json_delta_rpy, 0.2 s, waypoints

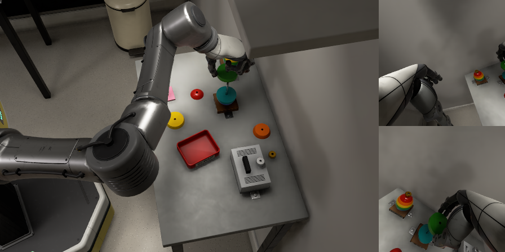R 722 -260 154, 1 0 -100, 94 -34 1, 52, tips 13 16 134, 26 84 135, 7 85 135, -11 45 64. L 675 4 312, 0 0 -100, -100 0 0, 104, tips 9 10 133, 25 -112 135, 7 -113 135, -11 -113 131. Base. Camera 338 -782 969, 23 45 -87, 88 -47 -1

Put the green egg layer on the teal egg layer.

{"right": {"position": {"x": 0.0, "y": -6.6, "z": -16.9}, "rotation": {"roll": 0.1, "pitch": 0.1, "yaw": 1.5}, "grip": 0.36, "thumb": {"thumb_x": 0.0, "thumb_y": 5.9, "thumb_z": -0.7}, "index": {"index_x": -0.4, "index_y": -2.9, "index_z": -0.5}, "middle": {"middle_x": -0.1, "middle_y": -2.8, "middle_z": -0.5}, "ring": {"ring_x": 0.0, "ring_y": -0.5, "ring_z": 0.6}}, "left": {"position": {"x": 0.0, "y": 0.2, "z": 0.0}}, "base": {"forward": 0.0, "left": -0.1, "turn_left": 0.0}}
